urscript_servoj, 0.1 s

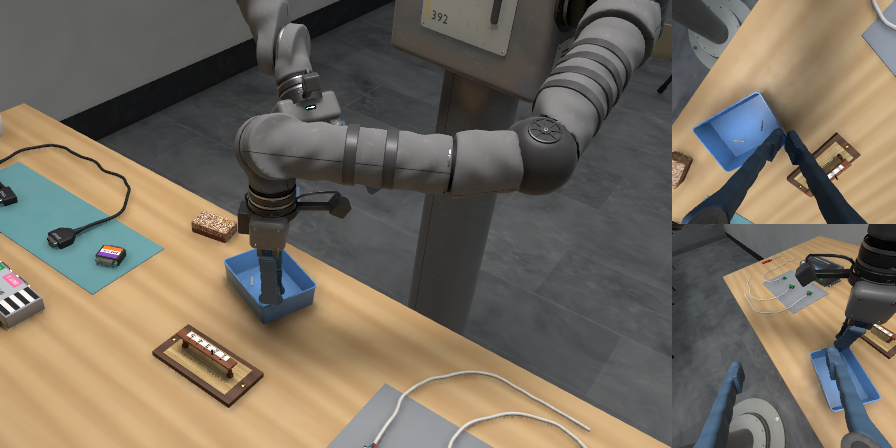R joints 121 21 -146 126 -26 -18 -39, 453 29 152, 25 71 -65, 94 -34 -2, 124. L joints 74 15 -81 70 -141 109 -33, 607 49 64, 0 0 -100, 79 61 0, 4. Camera 1160 620 798, -61 -51 -60, -67 74 6
servoj([2.1098, 0.3736, -2.5551, 2.1921, -0.4452, -0.3135, -0.6773]) # right
rq_move(0) # right
servoj([1.2997, 0.2538, -1.4103, 1.2292, -2.4613, 1.9042, -0.5705]) # left
rq_move(247) # left

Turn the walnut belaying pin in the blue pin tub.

servoj([1.9909, 0.3028, -2.5332, 2.2411, -0.1235, -0.7410, -0.6126]) # right
rq_move(241) # left
